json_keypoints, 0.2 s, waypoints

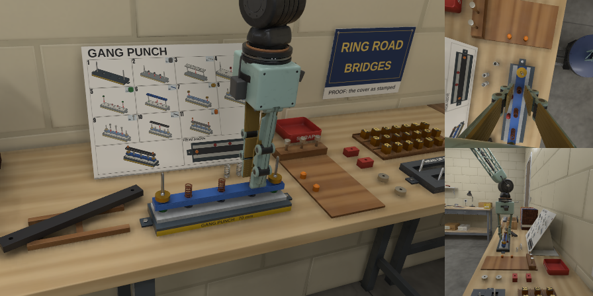R 796 303 84, 0 0 -100, -100 0 0, 32. Camera 142 645 533, 81 -33 -48, -35 -94 6
{"arm": {"points": [796.3, 303.1, 203.5, 822.2, 302.7, 83.5, 769.8, 302.5, 83.6]}}

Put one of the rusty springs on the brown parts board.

{"arm": {"points": [794.8, 303.4, 197.8, 821.2, 303.1, 77.8, 768.9, 302.9, 77.7]}}
